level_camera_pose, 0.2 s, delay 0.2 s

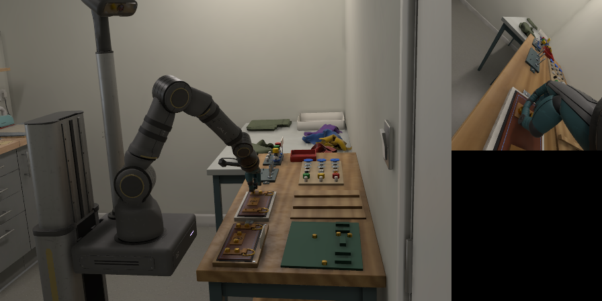R 66 521 1673, 1 100 0, 43 -1 90, 0, tips 15 35 89, 16 42 90, 6 37 54. Base. Camera 546, -1 22 98, 100 6 0
R516630668501600500543499590000t500500500i500500500m500500500 B500500500

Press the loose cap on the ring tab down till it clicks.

R520624659501600500543500590009t500489502i498513502m499498506
